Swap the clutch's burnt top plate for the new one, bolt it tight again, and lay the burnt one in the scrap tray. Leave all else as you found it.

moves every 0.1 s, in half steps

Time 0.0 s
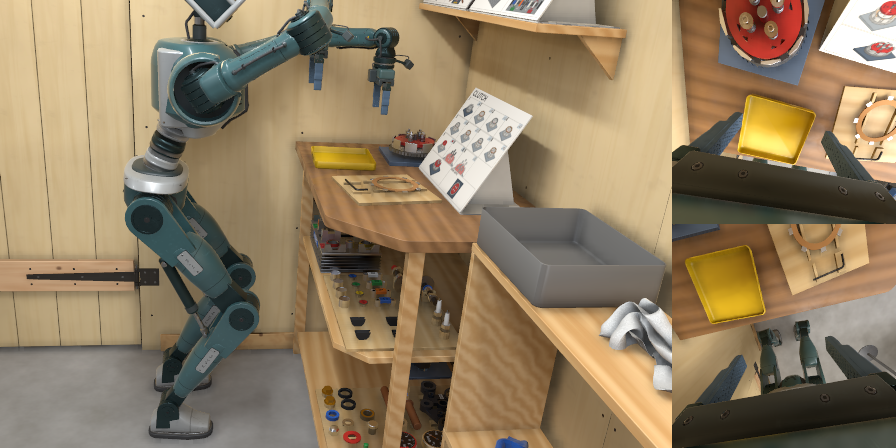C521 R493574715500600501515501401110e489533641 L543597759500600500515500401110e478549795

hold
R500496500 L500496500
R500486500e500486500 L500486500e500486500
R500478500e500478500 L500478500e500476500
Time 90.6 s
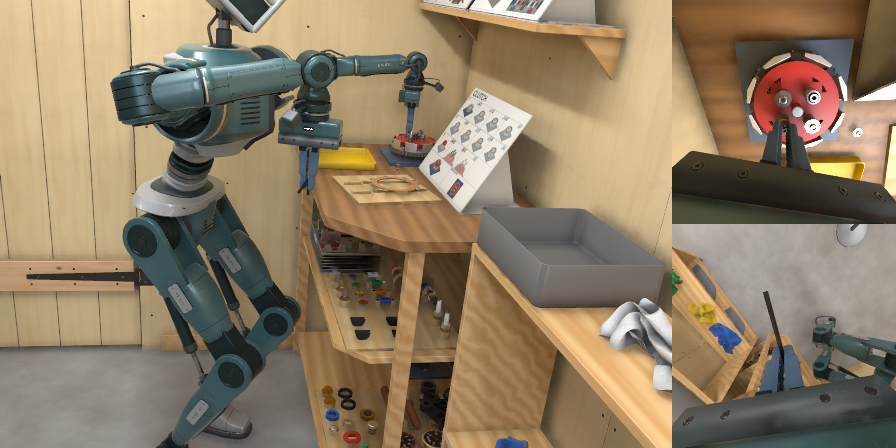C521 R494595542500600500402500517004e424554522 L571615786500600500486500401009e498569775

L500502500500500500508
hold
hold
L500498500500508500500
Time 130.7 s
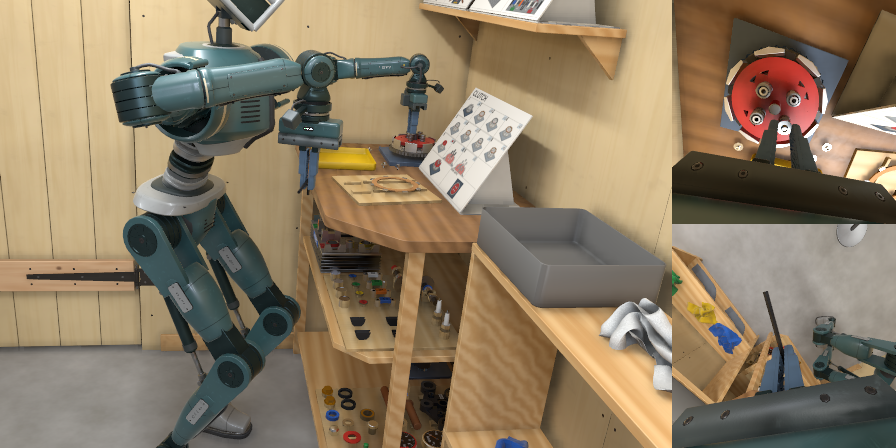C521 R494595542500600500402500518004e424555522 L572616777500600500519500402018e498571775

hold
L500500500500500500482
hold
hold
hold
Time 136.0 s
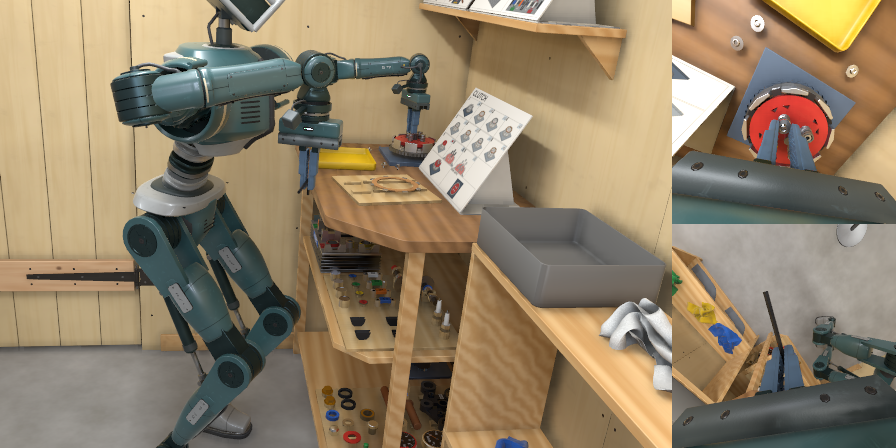C521 R494595542500600500402500518004e424554522 L572616777500600500472500596016e498571775

L500500500500622500500
L500500500500622500500
L500500500500622500500
L500500500500622500500
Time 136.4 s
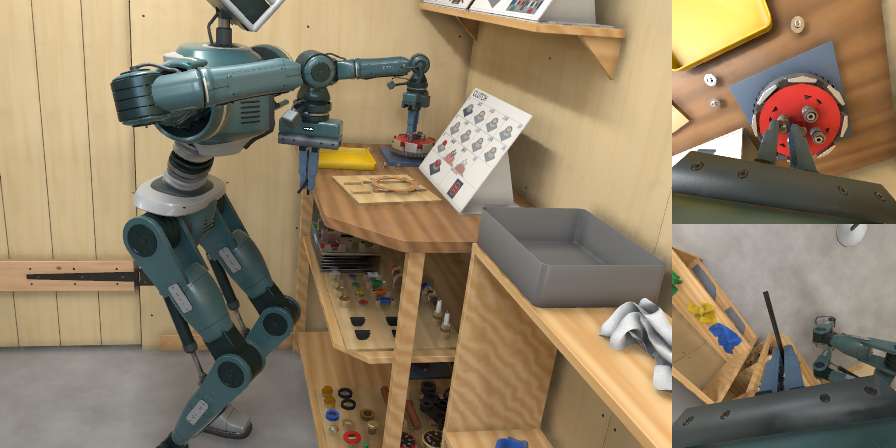C521 R494595542500600500402500518004e424554522 L572616777500600500558500582016e498571775

L500500500500622500500
L500500500500622500500
L500500500500622500500
Re499500502 L500500500498622499500e500494500
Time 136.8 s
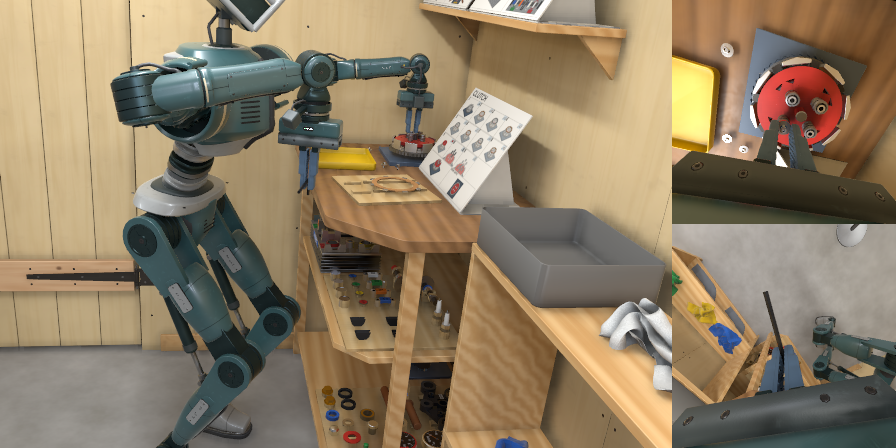C521 R494595542500600500402500518004e424554522 L572616777500600501599500517016e498572775

L500500500498622499500
L500498500500622500500
L500500500500622500500
L500500500500622500500
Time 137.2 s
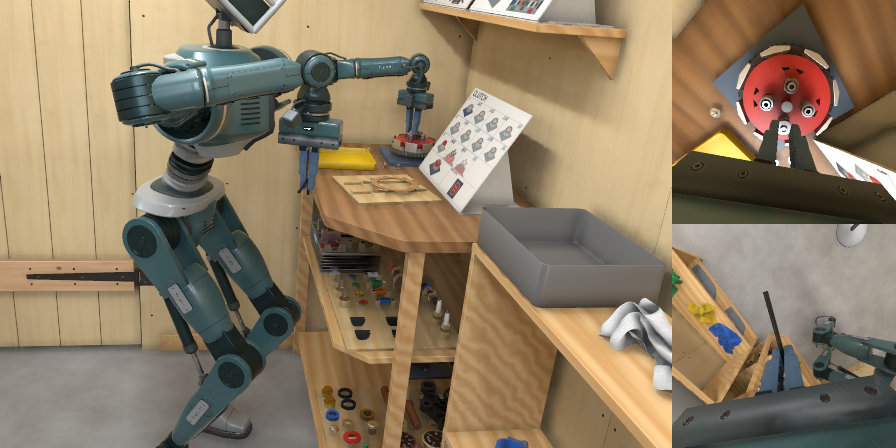C521 R494595542500600500402500517004e424554522 L572616777500600500567500425016e498571775

L500500500500620500500
L500502500500594500500
L500502500500548500500
L500500500
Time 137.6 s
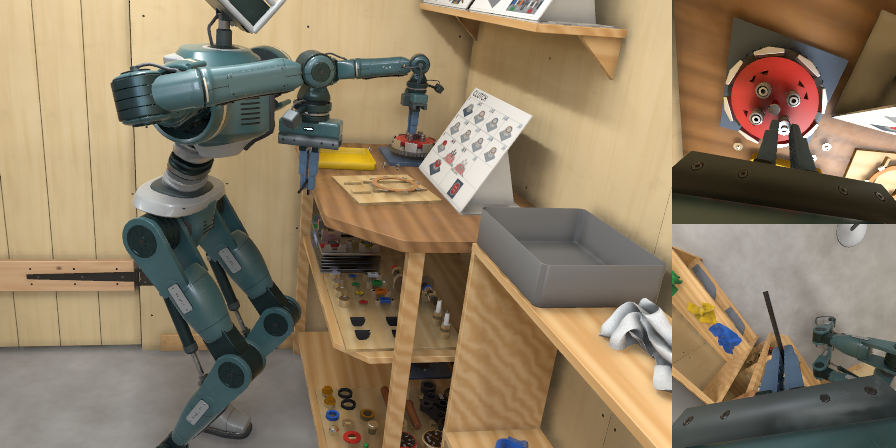C521 R494595542500600500402500517004e424554522 L572616777500600500518500402016e498571775

hold
hold
L500500500500500500484
hold
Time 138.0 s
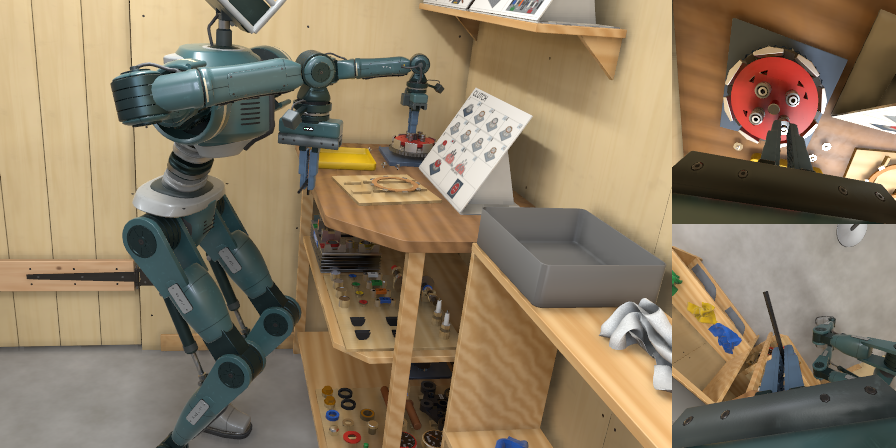C521 R494595542500600500402500517004e424554522 L572616777500600500518500402009e498571775

hold
hold
L499500502500474500500
L499500502500430500500
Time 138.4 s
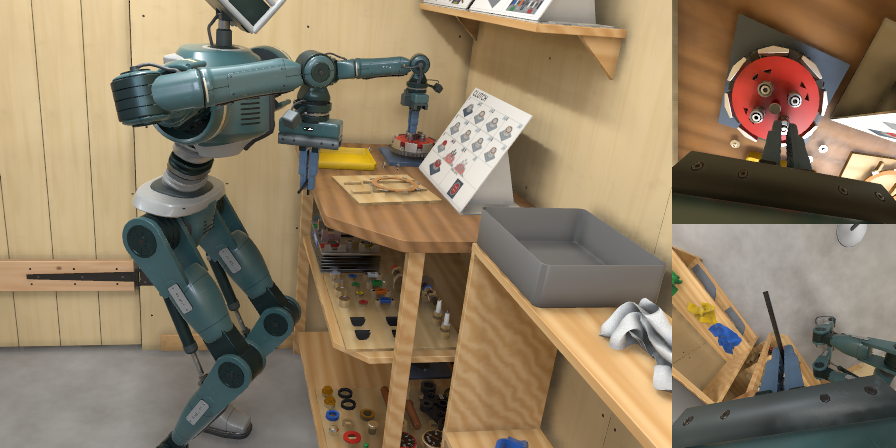C521 R494595542500600500402500518004e424554522 L572616777500600500532500405009e498571775

L499500502500400500500
L500500500500388500500
L500500500500386500500
L500500500500388500500
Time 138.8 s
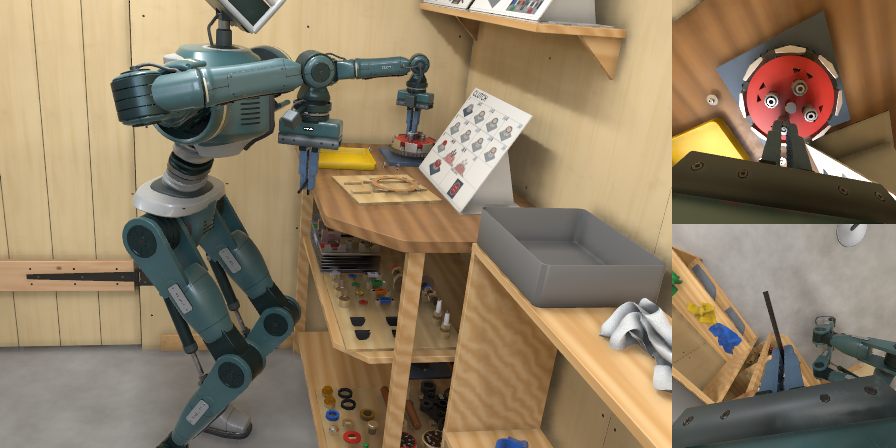C521 R494595542500600500402500517004e424554522 L572616777500600500591500458009e498571775

L500500500499388502500e499496502
Re501506498 L500500500499386502500
L502500501500386500500
L502500501502386501500
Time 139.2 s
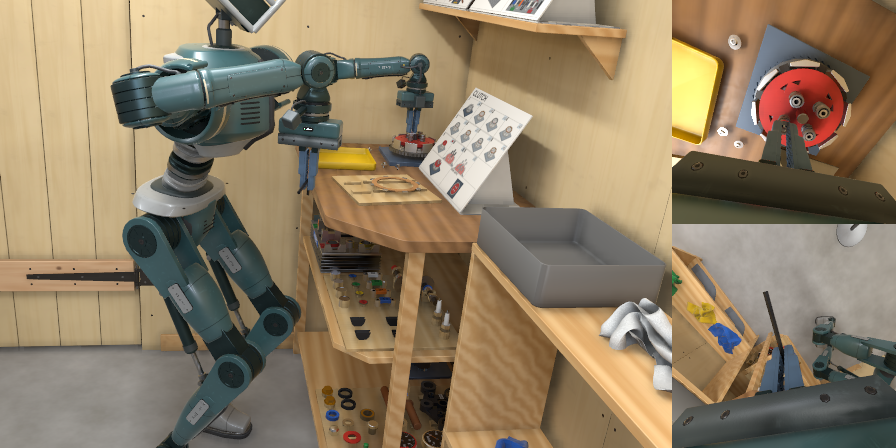C521 R494595542500600500402500518004e425555522 L572616777500600500592500539009e498571775

L502500501502388501500
L502500501500388500500
L502500501500386500500
L502500501500386500500
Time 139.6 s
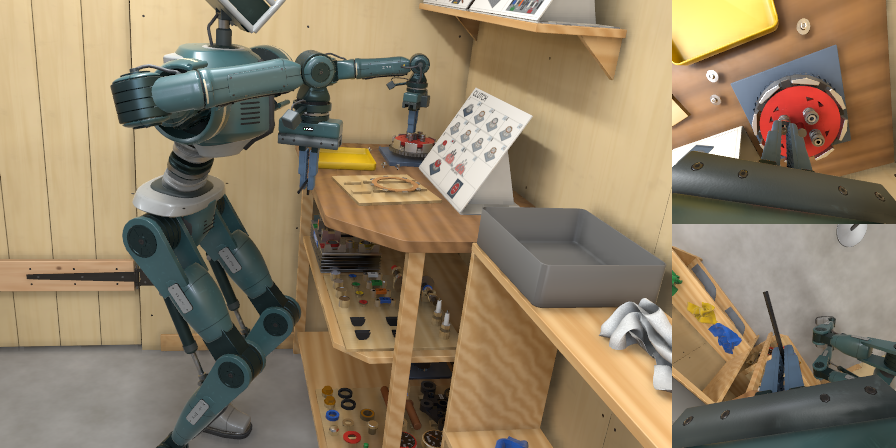C521 R494595542500600500402500518004e425555522 L572616777500600500533500594009e498571775

L502500501500386500500
L502500501500386500500
L504500502502386501500e499494502
L504500502502388501500
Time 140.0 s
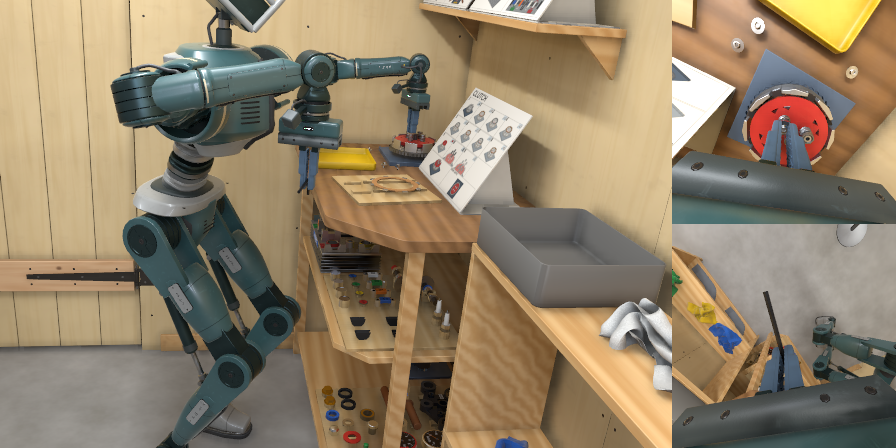C521 R494595542500600500402500518004e425555522 L572616776499600500453500588009e498571775

L503500503503388499500
L503500503503386499500
L501500503500386500500
L501500503500386500500
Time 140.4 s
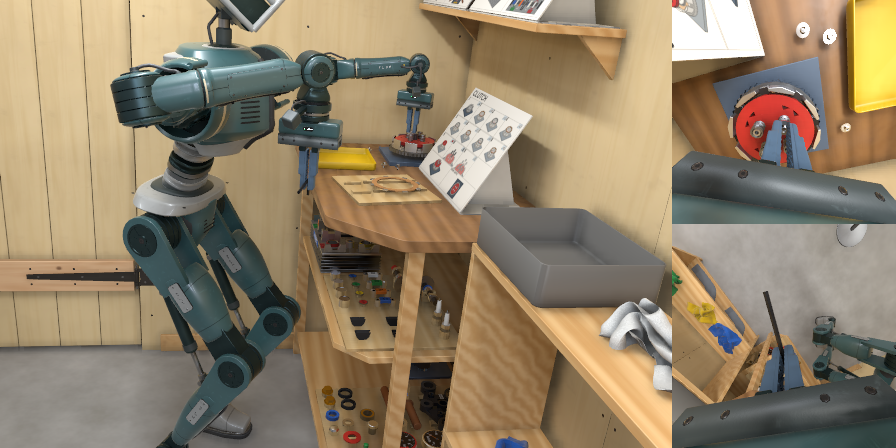C521 R494595542500600500402500518004e424555522 L572615776500600499403500524009e498571775

L501500503502386501500
L501500503502386501500
L501500503502386501500
L501500503500386500500
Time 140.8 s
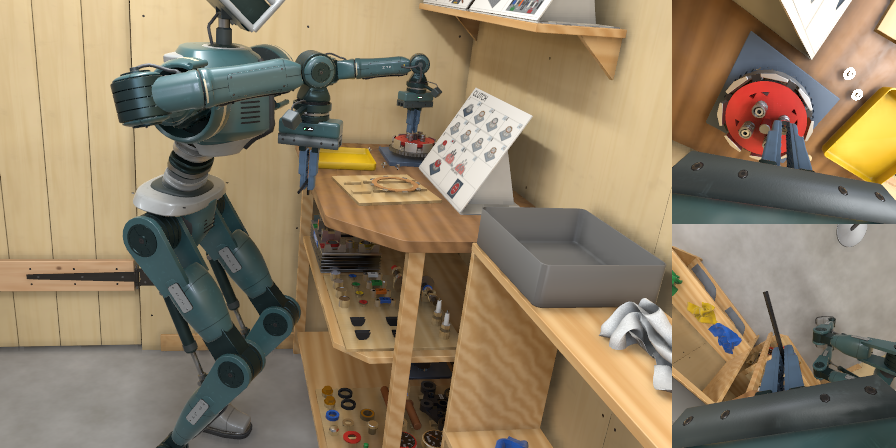C521 R494595542500600500402500518004e424555522 L572615776500600500417500444009e498571775

L501500503500388500500
L501500503500388500500
L501500503502412501500
L501500503502456501500
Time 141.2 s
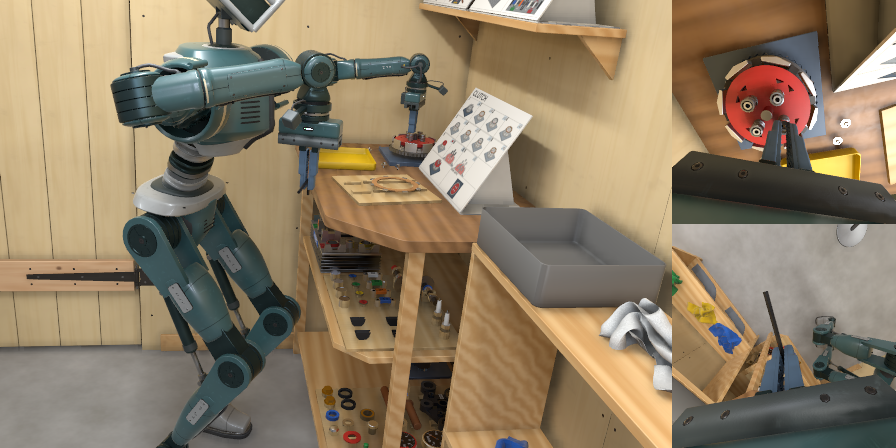C521 R494595542500600500402500518004e424555522 L572615777500600500472500404009e498572775

L499500502500486500500
L499500502500498500500
hold
L499500502500502500510
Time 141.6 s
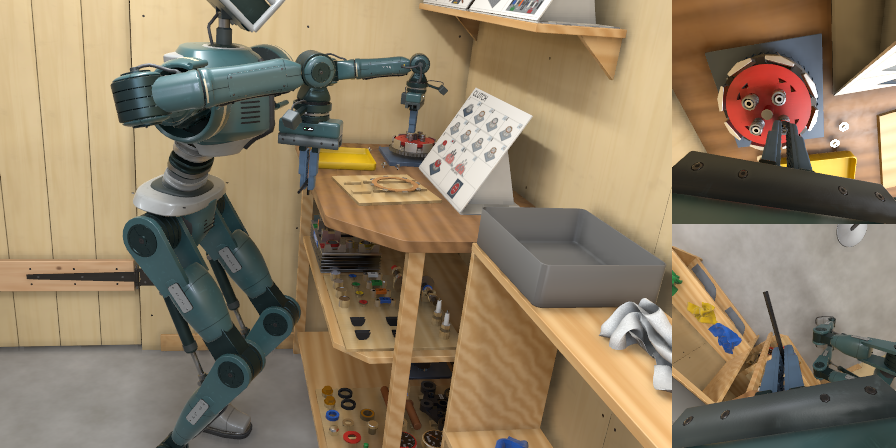C521 R494595542500600500402500518004e424555522 L572615777500600500474500403010e498572775

L499500502500500500507
hold
hold
L501500498500526500500
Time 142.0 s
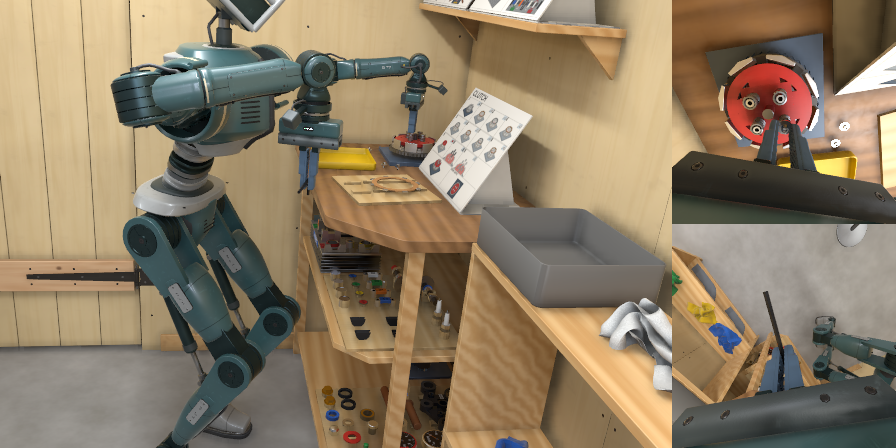C521 R494595542500600500402500518004e425555522 L572615777500600500472500404016e498572775

L500500500500570500500
L500500500500602500500
L500500500500612500500
L500500500500612500500
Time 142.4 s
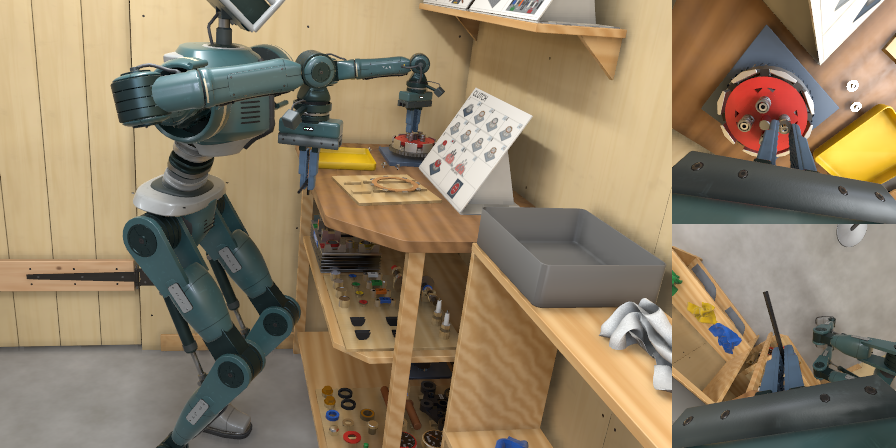C521 R494595542500600500402500518004e424555522 L572615777500600500416500446016e498572775

L500500500500614500500
L502500501500614500500
L502500501501614498500
L500500500499612497500
